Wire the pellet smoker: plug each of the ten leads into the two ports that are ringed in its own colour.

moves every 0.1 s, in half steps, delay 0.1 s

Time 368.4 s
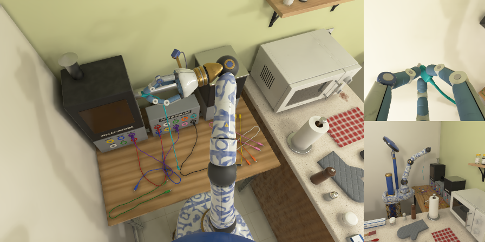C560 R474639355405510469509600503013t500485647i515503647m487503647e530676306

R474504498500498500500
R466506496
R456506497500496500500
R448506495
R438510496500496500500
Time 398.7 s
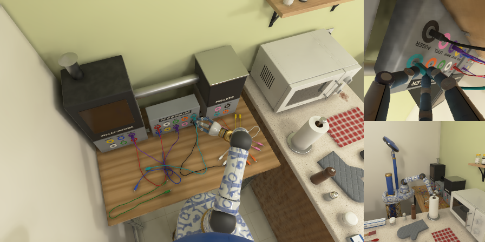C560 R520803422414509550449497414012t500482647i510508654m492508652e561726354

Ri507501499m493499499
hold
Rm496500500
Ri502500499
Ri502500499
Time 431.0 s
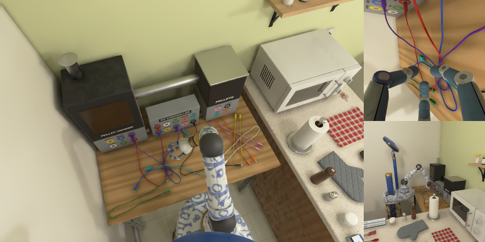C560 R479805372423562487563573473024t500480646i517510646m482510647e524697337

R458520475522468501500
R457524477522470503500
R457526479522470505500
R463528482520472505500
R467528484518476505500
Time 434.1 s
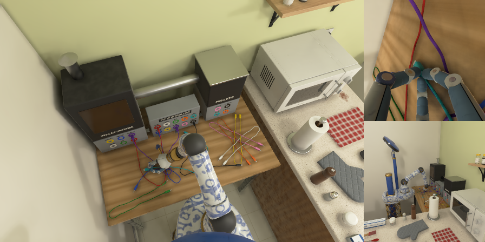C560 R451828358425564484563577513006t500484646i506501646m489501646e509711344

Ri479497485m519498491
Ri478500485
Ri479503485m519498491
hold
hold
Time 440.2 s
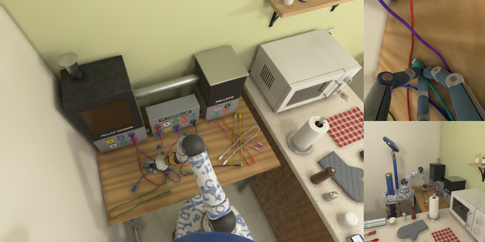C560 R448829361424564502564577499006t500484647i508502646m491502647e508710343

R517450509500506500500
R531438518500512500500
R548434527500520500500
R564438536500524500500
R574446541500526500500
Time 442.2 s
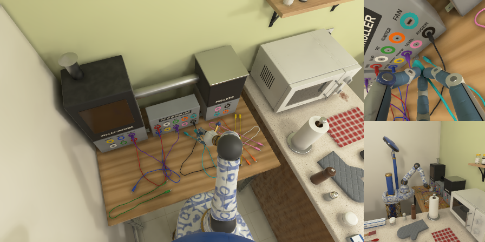C560 R525804402448564557543577452006t500484647i508502646m491502647e541691333

R587524548500528500500
R583528547500526500500
R581532551500528498500
R575534555502528498500
R558536556502526500500
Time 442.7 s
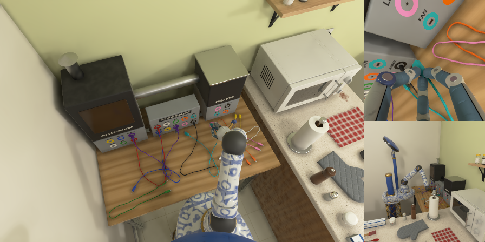C560 R548811415464565567530576443006t500484647i508502646m491502647e547699341

R541534555500522500500
R517526547
R502514536
R497506520
hold
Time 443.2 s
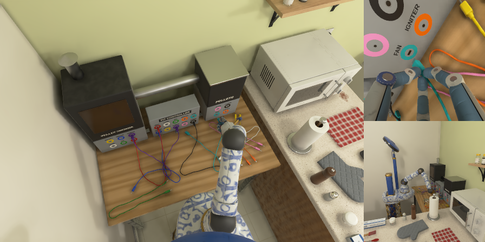C560 R558818428474565572522576439006t500484647i508502646m491502647e549709348

R498500500
hold
R500500502
R501494512
R501488522
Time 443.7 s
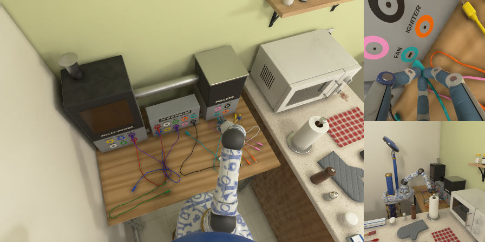C560 R558818429474565572522576439006t500484647i508502646m491502647e549710349

R499492518
R495500512
R496504506
R496504504
R496504504
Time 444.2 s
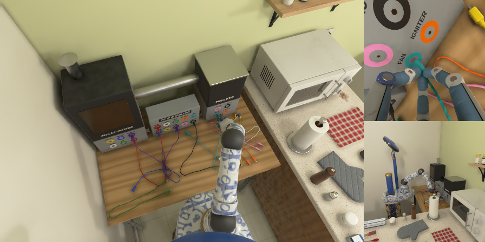C560 R557818433474565572522576439006t500484647i508502646m491502647e549710349

R494504504
R496502504
R498500506
R500498506
R500498506
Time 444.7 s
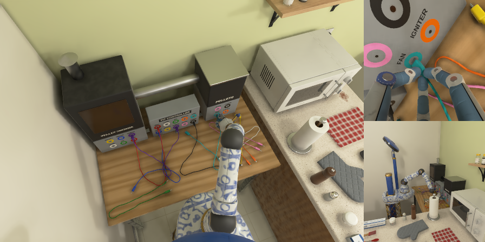C560 R556819434474565572522576439006t500485647i508503647m491502647e548711350

hold
hold
R499498508
R499498510
R495498512502502500500
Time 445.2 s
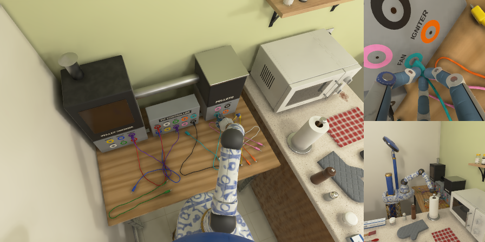C560 R557818434474565572522576439007t500485647i508503647m491503647e548711350

R493498512
R495496512m513495493
R497496514i487495493m513494493
R497496516
R495496516
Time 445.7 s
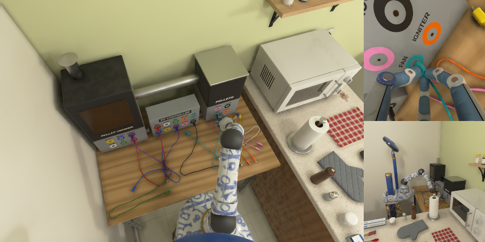C560 R556818435475565572521576439008t500485647i508505647m490505648e548711350

R493498514
R491496513
hold
R493496514
R495498514
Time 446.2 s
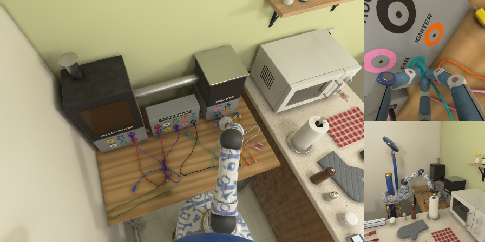C560 R556817436475565572521576439009t500485647i508507647m491507648e548711350

hold
hold
R496500504t500498500i508502499m493502498
R498502496t500495500i512503499m490504498
R500502494i513504499m489505498
Ri507503500m494503500
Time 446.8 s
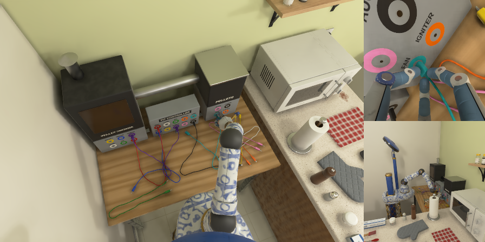C560 R555818436475564572522577439016t500482647i513508646m487508646e547712350

R502500496i500501501m499500501
R500498494
R503486488m502499501
R503472480500498500500
R498458464500492500500m501500500
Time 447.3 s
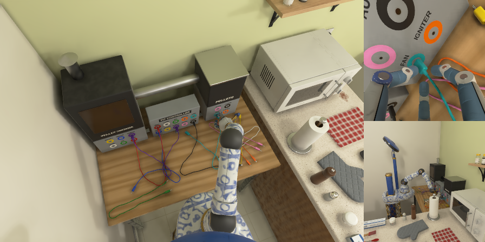C560 R556817434475564573521577440025t500480647i518511647m482510647e548710349

R485450451500486500500
R460458439500478500500e503450460
R436472432498470500500
R420488433498466500500
R410502438500466500500
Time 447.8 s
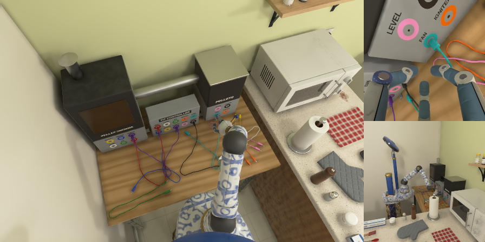C560 R548807421465564568530577443025t500480647i518510647m483510647e548698340

R406516442500466502500
R409524446498466502500
R419532459498468500500
R430540471500472500500
R453540489500484502500
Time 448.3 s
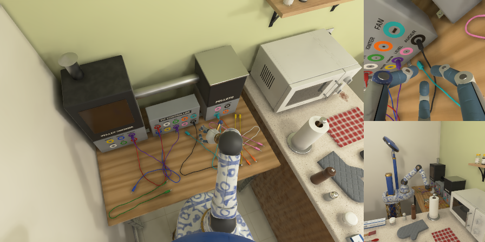C560 R525811406446565555546576455025t500480647i518510647m483510647e543698340

R474532500500492502500
R488518501
hold
R500500500
hold
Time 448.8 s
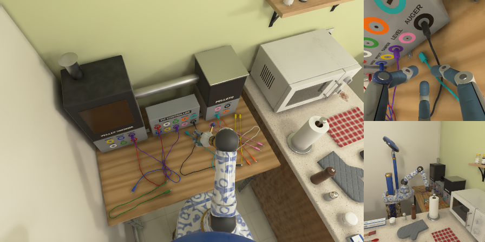C560 R517818405442564550549577459025t500480647i518510647m483510647e541703344

R498500502i499499500
R490502507500502500500t500506497i492495496m508496496
R481504515500504500500t500502500i498499500m501499500
R472510522498506500500t500507497i490495495m509495495
R470514524498506500500t500514494i483490490m517490490
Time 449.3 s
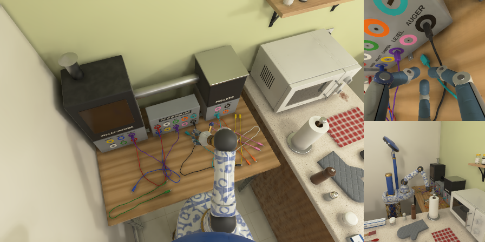C560 R515818407442564551548577458016t500483645i514508645m486508645e540704345

R471518520500506500500t500498502i504502502m497502502
R477524517t500492504
R483530513502504500500
R489532509t500497501
R494530506
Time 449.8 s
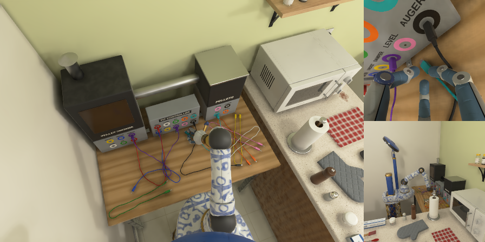C560 R508825412445564553546577456019t500482647i515508647m485509646e535709349

R498524502i501502500
R500514500i501502500
hold
Ri501504501m499503501
Ri501505501m499504501
Ri501506502
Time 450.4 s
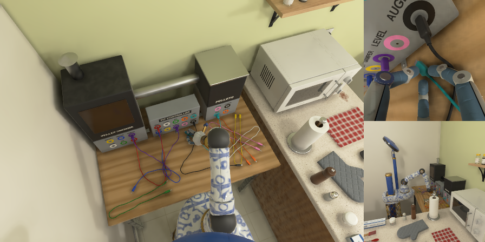C560 R508828412445564554546577456019t500481647i516506646m485507646e535713351

R500504502m498505502
R500504504i501507502m498506502
R500504504
R500504506i502507502m499506502
Ri502508502m499506502
Rm499507502
Ri504507502
Ri504507502
Rt500503500i492495500m509496500
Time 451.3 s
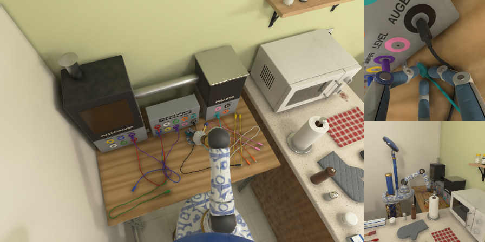C560 R508828413445564554546577456020t500481647i514509646m484508647e535713351

Ri483489495m519491494
Rm517492494
Ri488494495m513495495
Ri488498495
Rm512499495
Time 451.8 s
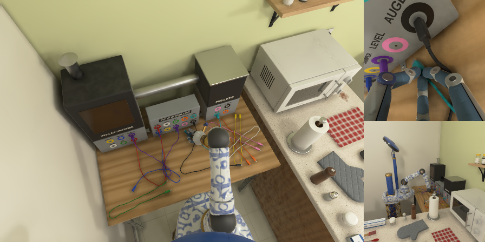C560 R508829413445564553546577456006t500484647i508501646m491501647e535713351

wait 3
Rm511499495
hold
hold
R502484498
R502466498500502500500
R508444495500508500500
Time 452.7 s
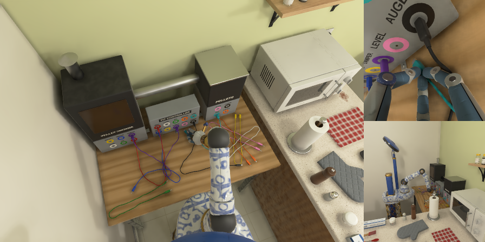C560 R508828413445564553546577456006t500484647i508501647m492501647e535712351

R515430491498516500500
R525422484498526500500
R535422478500534500500
R539434479500538500500
R537446486500538500500
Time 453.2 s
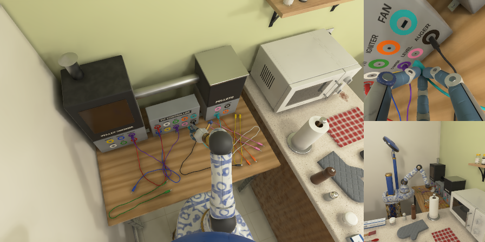C560 R514810410456564563537577448006t500484647i508501647m492501647e534696338

R526462506500534498500
R513476523500528498500
R500492534500518500500
R492502534
R495504522
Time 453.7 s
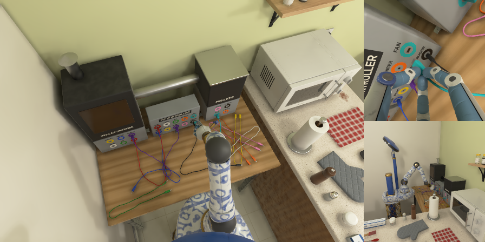C560 R520801412474564572522577440006t500484647i508501647m492501647e529689330

hold
hold
R500500500
R500500502
R499498508498500502500
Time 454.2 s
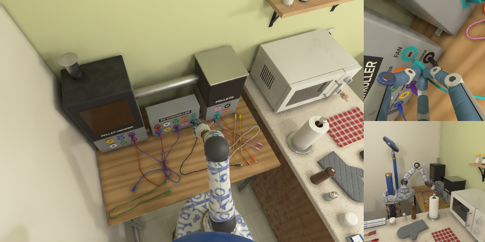C560 R519801415474564572521577439006t500484647i508501647m492501647e529690331

R501498514498500506500
R501498518497498508500
R499498518497498508500
R499500514
R495502510500500502500
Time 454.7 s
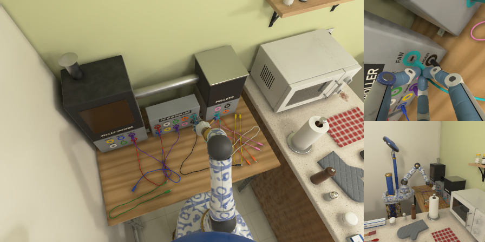C560 R519801419471564571518576438006t500484647i508501647m492501647e532691333

R494504504
R494502504
R494504504
R494504506
R495500508
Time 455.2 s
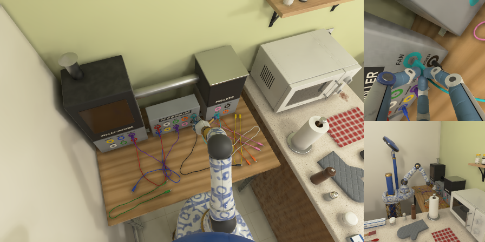C560 R518802420471564571517576438006t500484647i508502647m492501647e532692334

R497494508
R499492508
R499492508
R497494508
hold
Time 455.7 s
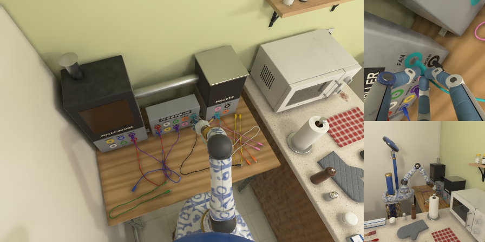C560 R518802421471565570518576437007t500484647i508505648m492504647e532692334

R497498508
hold
Rm511495494
R497496510
R497494512
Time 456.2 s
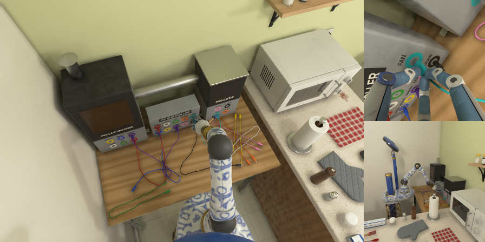C560 R518801421471565570518576437007t500484647i507506648m491505647e532692334

R495494514
R495496516e508504503
R495496518
R497496520
R497496520
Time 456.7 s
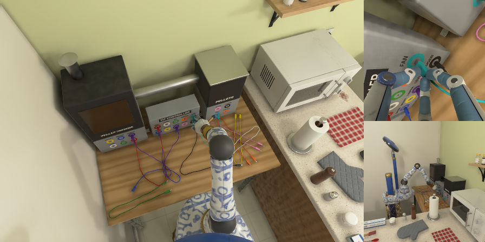C560 R517801421471565570518576437010t500484647i507508648m490507648e533692333

R495496518
R493496518
R491498515
hold
R491500517
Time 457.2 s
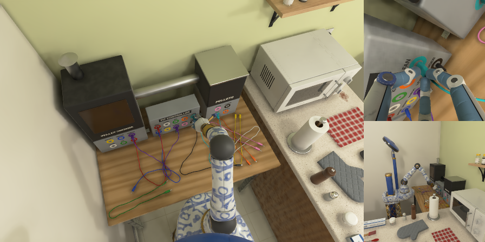C560 R518800423471565570518576437010t500484647i508507648m490508648e534692334

hold
hold
R496502506i491494495m509493495
R498504498i497498499m503498499
R498506498t500499500i500501500m499501500
R498502498t500498500i501503500m498503500
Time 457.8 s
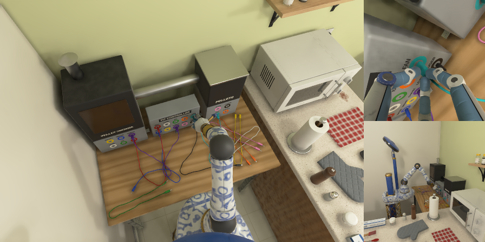C560 R517800423471565570518576437009t500484647i508506648m491506648e533692333

Rt500497500i502503500m497503500
R500500496t500497500i502503500m497503500
R503490486t500495500i506505500m494504500
R504476476500502500500i509505499m493503500
R499466458494508498500t500499500i506502499m495501499
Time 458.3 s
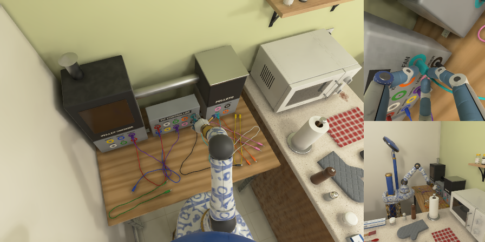C560 R517799421470564571517576438019t500480647i512509648m487510648e533691333

R488466443486516495500t500502500i503500499m498499499
R474474430482524495500i500499499
R465484422478530493500i500499500
R459492419478530495500i500499500
R455498419478530495500
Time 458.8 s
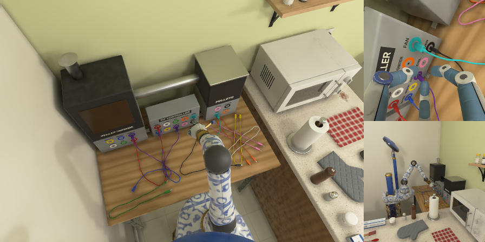C560 R514793406484573567509568428024t500480647i517511647m483510647e526681316

R457504423480530497500
R453506425484528499500
R451508423486528499500
R445510416486532499500
R440512410488536499500
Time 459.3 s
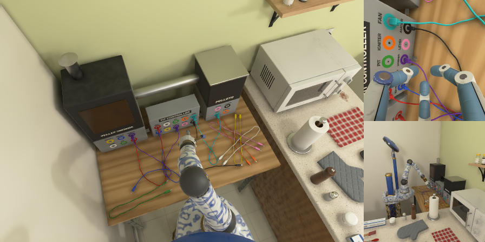C560 R503794385501583556489556418024t500480647i518510647m483510647e505680297

R438516406492536499500
R438518404494536500500
R440522406498536498500
R438524406500536496500
R436524404504536494500
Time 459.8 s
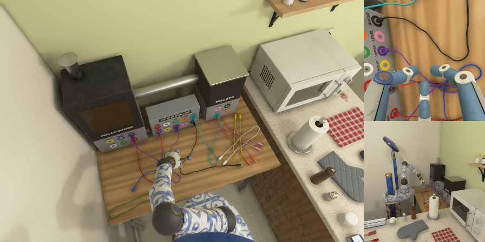C560 R488798360518586547463551422024t500480647i518510647m483510647e485692269

R438526406507536492500
R442528408509536491500
R444528412511534489500
R445530416511534487500
R449532423511534485500
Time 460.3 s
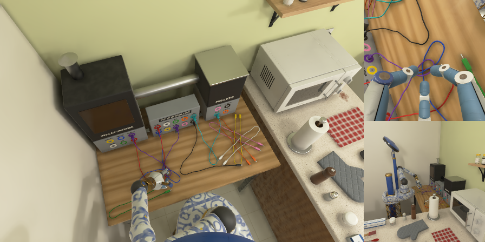C560 R472805336539580545445560442024t500480647i518510647m483510647e475714243

R455534429511534483500e474588474
R462534437511532483500e473584488
R473534450509528483500e474572502
R482534465505522484500e477556513
R493532480503514490500e483542513
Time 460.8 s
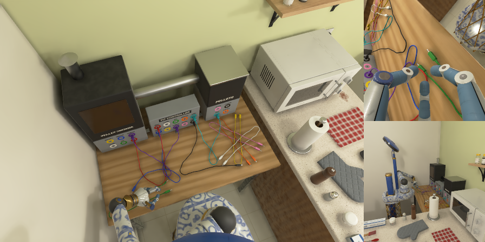C560 R462812318563568538442574466024t500480647i518510647m483510647e468736236

R501528490500508496500e489526509
R502516496
hold
hold
R515502511500502500500
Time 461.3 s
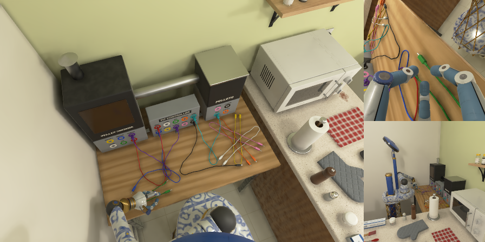C560 R461818315569564535443577471024t500480647i518510647m483510647e466742238

R529504520500504500500
R538508527500506500500
R540514527500506500500e493506510
R536520524500506500500e493514508
R531524520500506500500
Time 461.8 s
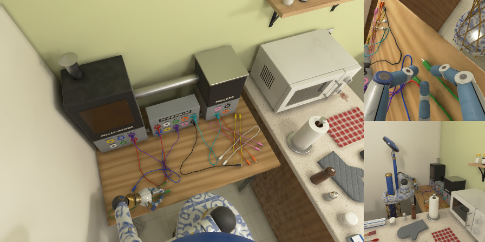C560 R468820320570564532442577473024t500480647i518510647m483510647e465742240

R523530518
R515534511500502500500
R510530507
R506522502
R502514500500500502500
